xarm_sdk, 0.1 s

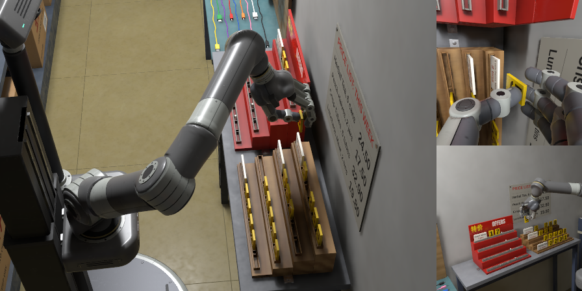R 612 105 228, 48 -3 -88, 88 -4 48, 0, tips 0 6 167, 30 31 178, 0 28 181, -30 31 178. Camera 291 -1091 1448, 7 68 -73, 99 -12 -2
arm.set_servo_cartesian([612.0, 105.1, 228.5, 151.2, 0.2, 87.4])
arm.set_gripper_position(0)
arm.move_thumb(0.0, 5.6, 167.2)
arm.move_index(30.3, 31.1, 178.1)
arm.move_middle(0.0, 27.7, 180.7)
arm.move_ring(-30.3, 30.9, 178.1)

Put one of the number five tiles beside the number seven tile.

arm.set_servo_cartesian([611.1, 156.2, 228.5, 149.8, 0.2, 87.8])
arm.move_thumb(0.0, 6.4, 166.8)
arm.move_index(30.3, 30.9, 178.0)
arm.move_middle(0.0, 23.7, 179.7)
